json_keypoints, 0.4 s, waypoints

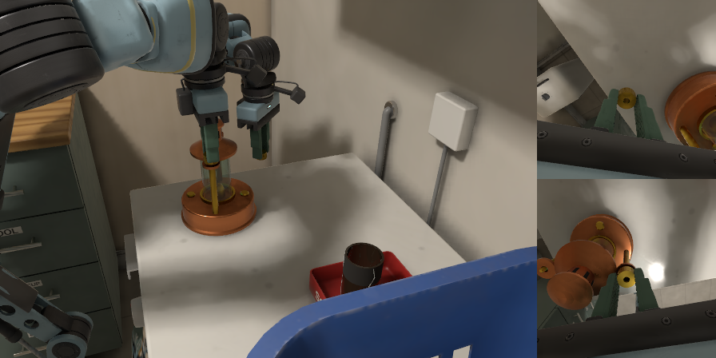R 490 4 175, 0 0 -100, 26 -96 0, 22. L 583 195 73, 2 -1 -100, -48 -88 0, 24. Base. Camera 553 -681 537, 5 85 -52, 100 -6 -1
{"right": {"points": [489.9, 4.3, 295.3, 484.6, 24.6, 175.2, 495.7, -16.3, 175.3]}, "left": {"points": [580.3, 196.2, 192.5, 572.7, 175.8, 72.5, 593.6, 214.1, 72.6]}, "base": [0.0, 0.0, 0.000]}

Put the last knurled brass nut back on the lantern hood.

{"right": {"points": [489.2, 4.7, 295.2, 499.7, 17.2, 175.2, 478.7, -8.5, 175.3]}, "left": {"points": [513.1, 188.4, 266.9, 528.6, 165.1, 149.0, 530.5, 198.0, 147.4]}, "base": [-0.1, -0.1, 0.000]}
